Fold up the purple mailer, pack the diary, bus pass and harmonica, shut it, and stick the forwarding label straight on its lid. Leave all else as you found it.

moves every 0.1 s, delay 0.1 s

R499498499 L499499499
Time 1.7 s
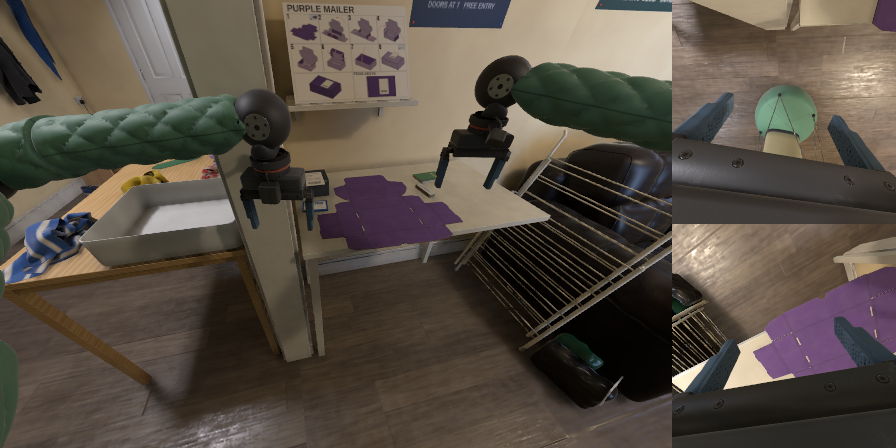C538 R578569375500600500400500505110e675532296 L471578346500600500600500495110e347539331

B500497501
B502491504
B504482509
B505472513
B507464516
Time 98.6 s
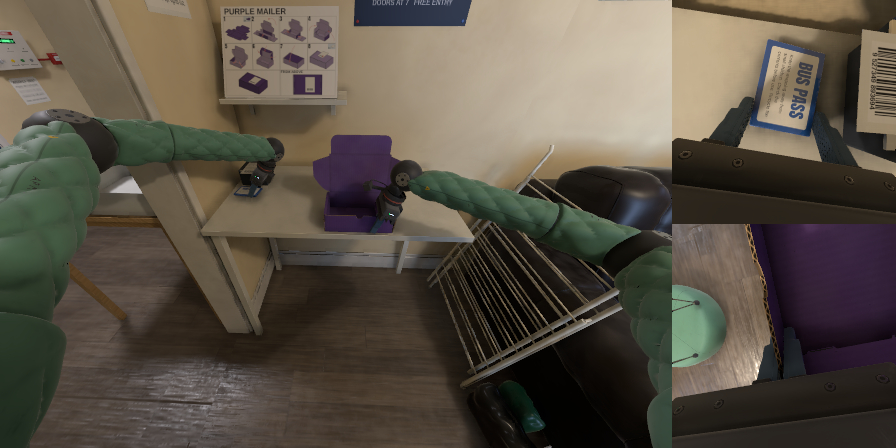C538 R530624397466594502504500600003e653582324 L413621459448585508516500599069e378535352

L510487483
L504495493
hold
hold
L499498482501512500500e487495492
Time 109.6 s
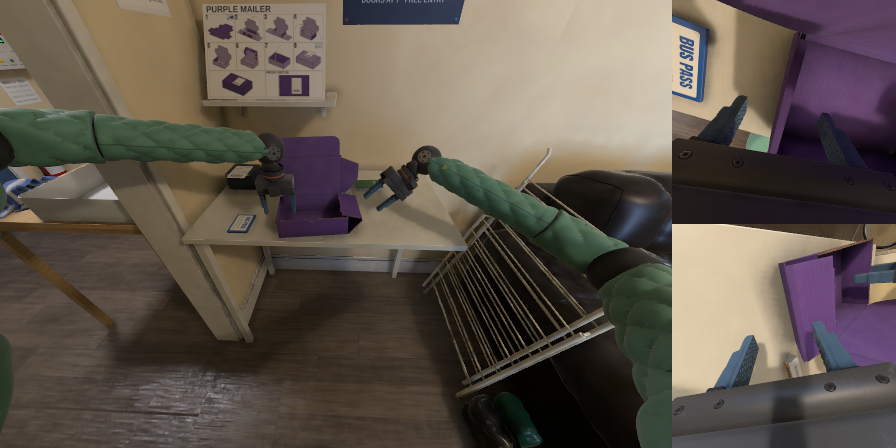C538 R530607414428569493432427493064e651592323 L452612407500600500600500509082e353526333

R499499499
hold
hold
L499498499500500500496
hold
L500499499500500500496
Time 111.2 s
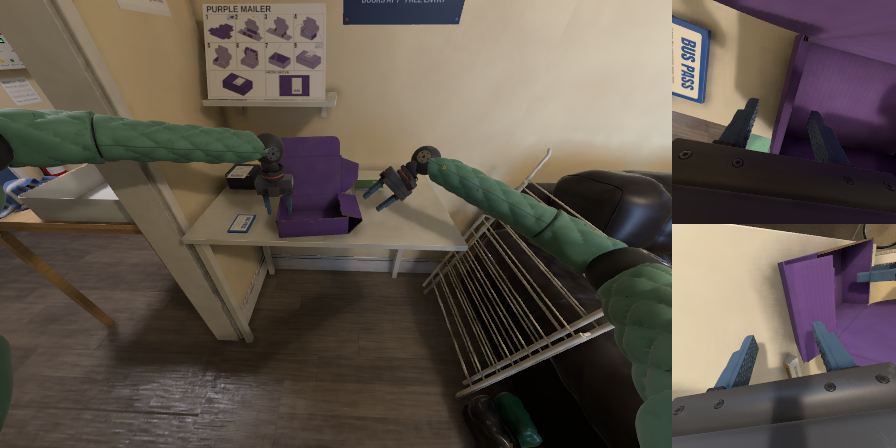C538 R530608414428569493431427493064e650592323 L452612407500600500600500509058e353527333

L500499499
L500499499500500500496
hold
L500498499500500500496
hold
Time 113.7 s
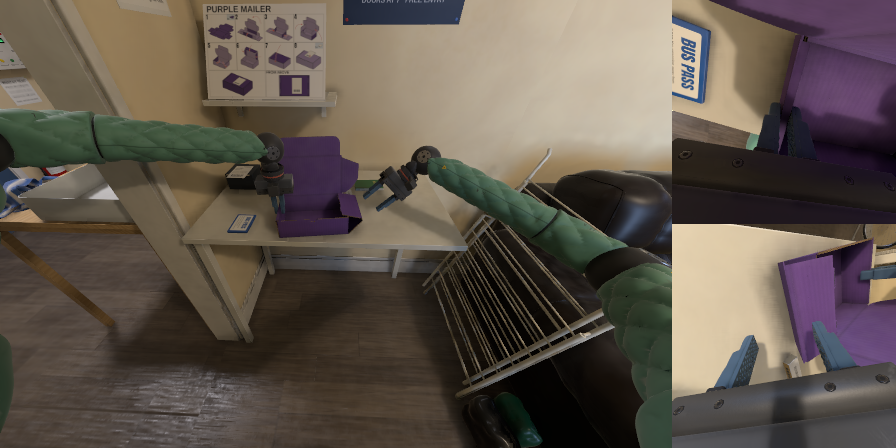C538 R530608414428569493431427493064e650592323 L452612408500600500600500509011e353527333

hold
L500501499
L500504499
L499508499
L499511499
L498515499
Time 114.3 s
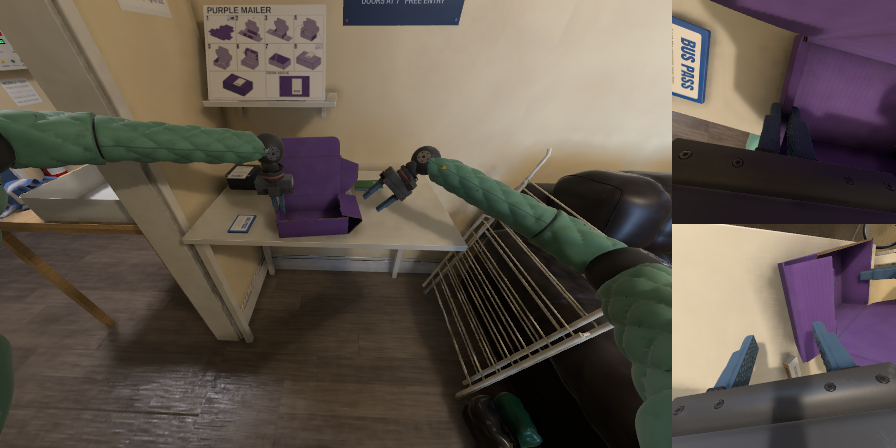C538 R530608415428569494432427493064e650592324 L452612408500600500600500509009e353527334

L498518499e506508507
L498518498
L498515498500501500500
hold
hold
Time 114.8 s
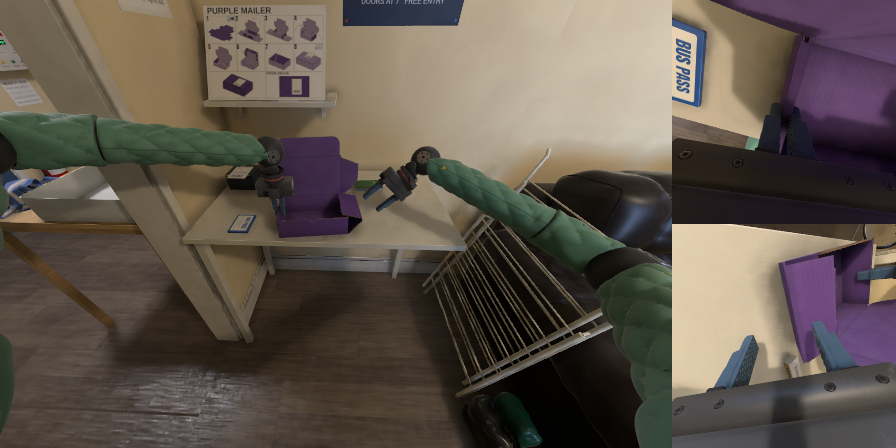C538 R530608415428569493432427493064e650592324 L452614408500600501600499509009e353528334

L498505498
L497500498
L495498497500503501500
L494498496500506500500
L494498496500508500500
L495499496500508500500
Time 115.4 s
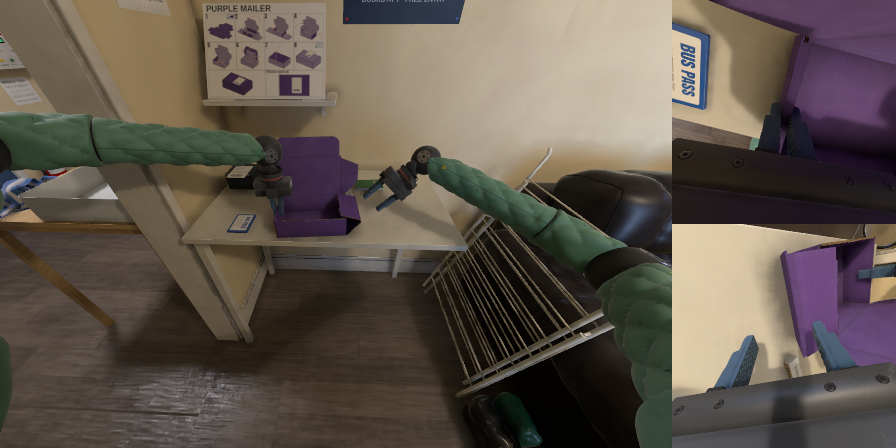C539 R530608414428569493432427494064e650592323 L450614407500600500600500506009e352528332

L497502497
L499505498
L500505499
hold
hold
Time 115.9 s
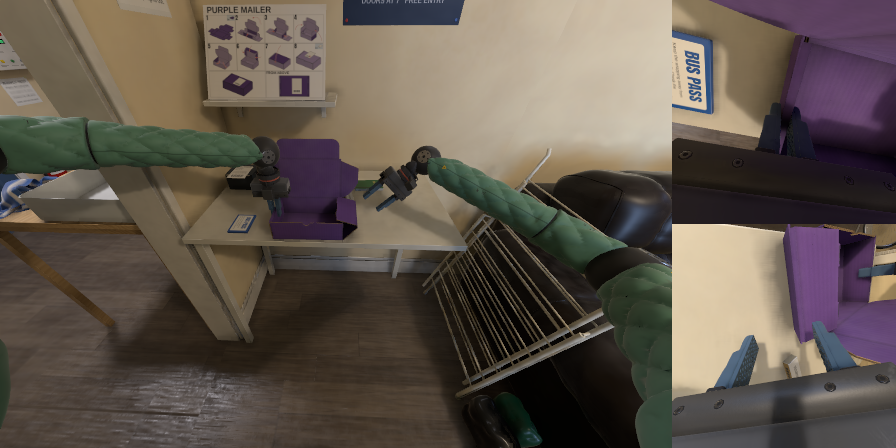C538 R530608414428569494432427493064e650592323 L449614407500600501600500497009e350529332

hold
R487499480500507501500
R475500463500512501500
R472503472500509501500
R473505490
R473506499
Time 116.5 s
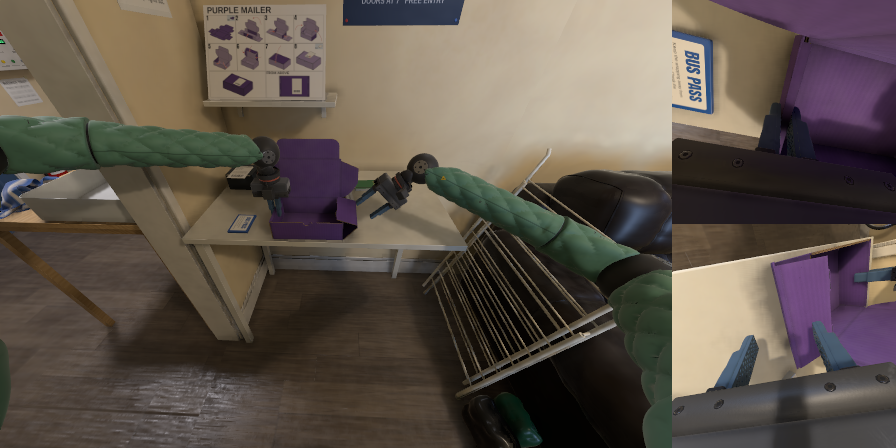C538 R521608405427568502432427501064e653593320 L449614407500600501600500497009e350529332

R475504500
R481499499500500499500
R489493500500500497500
R491491500500500494500
R489492500500500492500
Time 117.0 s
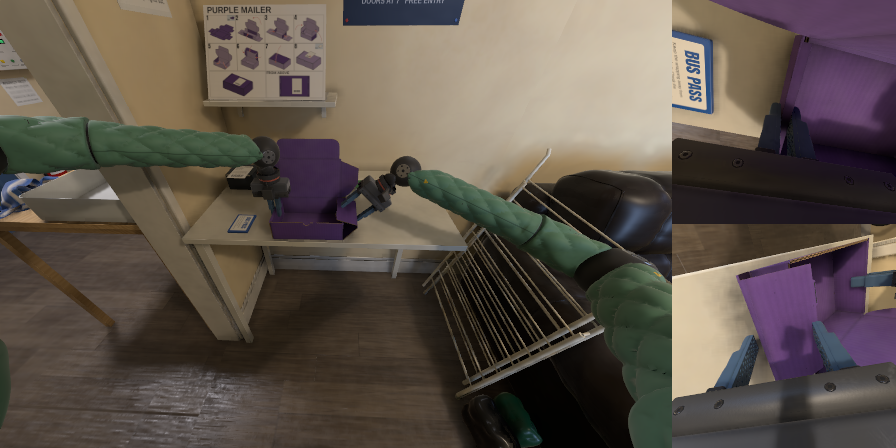C538 R510610405428569502431428502064e647594326 L449614407500600501600500497009e351529332

R486494499500500487500
R486496499500500484500
R488496500500500485500
R491498500499500487500
R492499499499500488500
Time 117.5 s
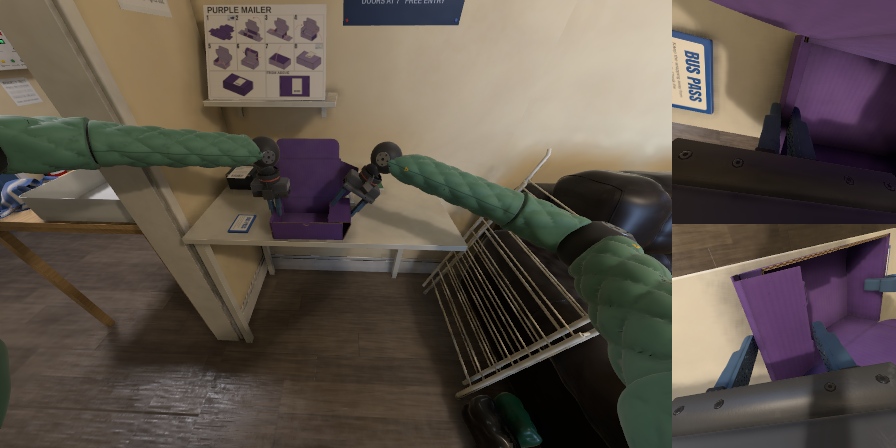C538 R504607405446584502416446502064e638583337 L449614407501600501600499497009e351529332

R493500499500500488500
R493500499500500488500
R494501499500500488500
R494500500500500489500
R494501500500500489500
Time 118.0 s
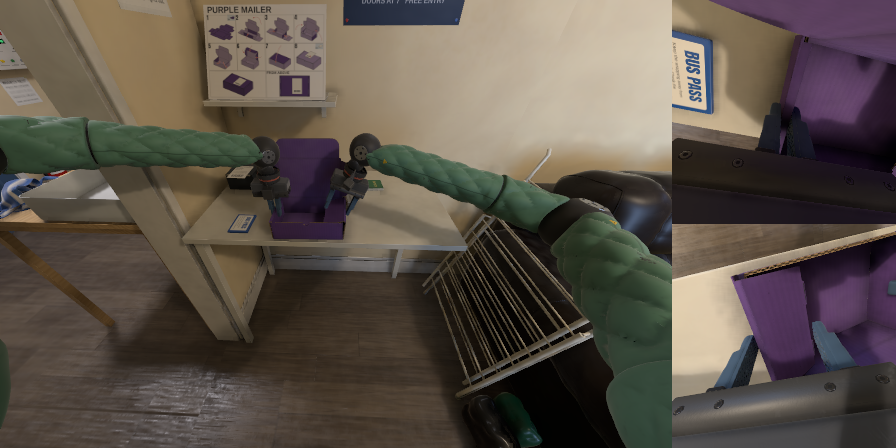C538 R500608405466594501406466502064e628575345 L449614407501600501600499497009e351529332

R496502499500500487500
R499503499500500485500
R499503499499500484500
R499502499499500485500
R501501499500500491500
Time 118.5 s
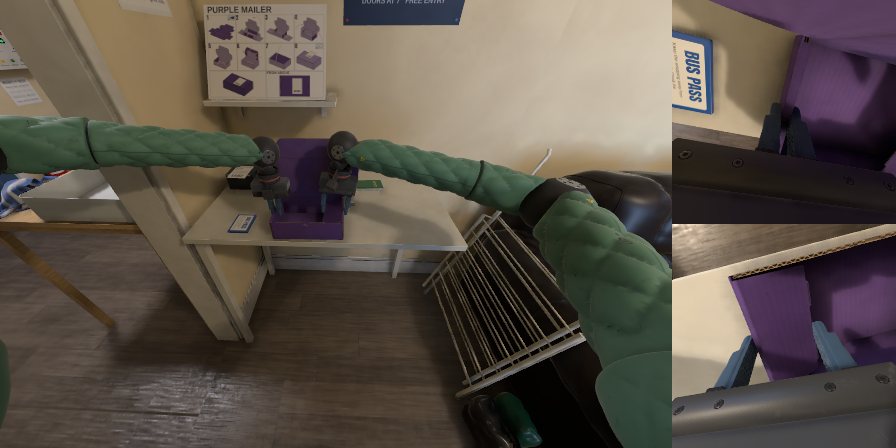C538 R498610405492600500400492503065e616566352 L449614407501600500600499497009e351529332

R503502499
R506507499e502503499
R508513499e504506498
R509514499e505510497 Le506502506
R510513498
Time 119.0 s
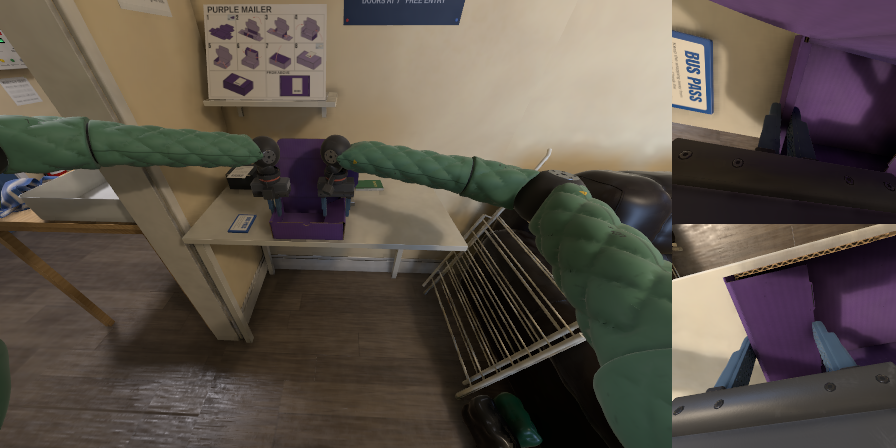C538 R500614405500600500400500503064e615563353 L449614407500600501600500497009e351529332

R511510499
R511508499
R507503499
hold
hold
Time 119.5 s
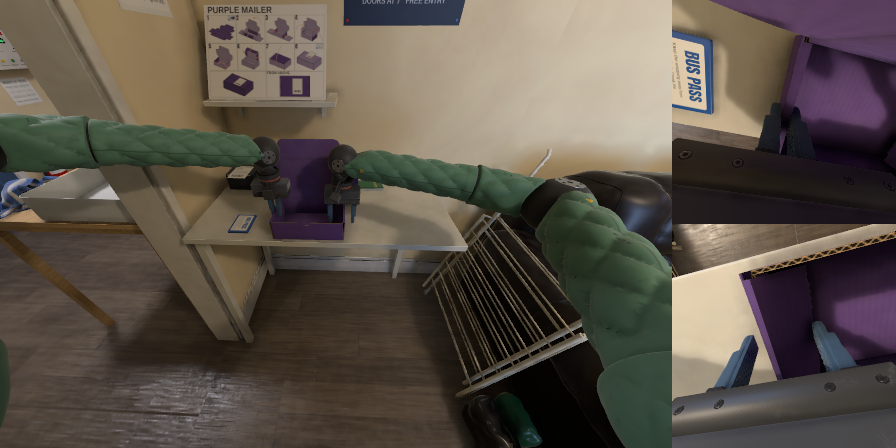C538 R505619405500600500400500503064e619567350 L449614407501600501600499497009e351528332

hold
hold
R502499499
hold
R502498499
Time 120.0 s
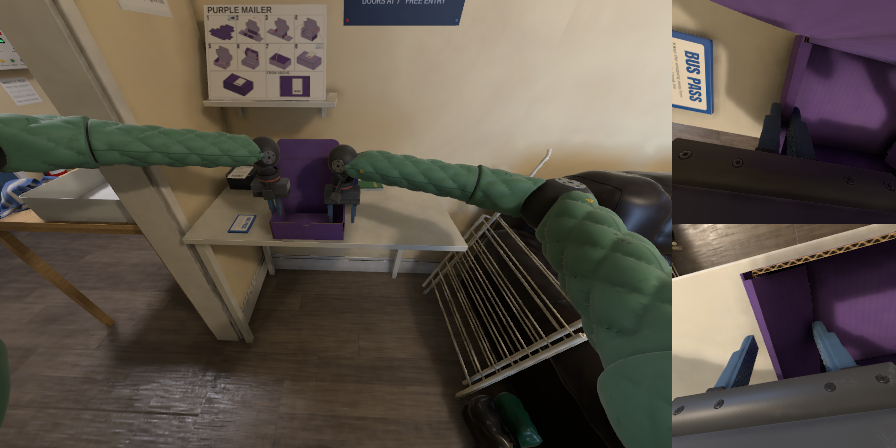C538 R505619405500600500400500503064e619567350 L449614407501600501600499497009e351528332

hold
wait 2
R501499499500500500460
R501499499500500500460
R501499499500500500460
R501499499500500500460
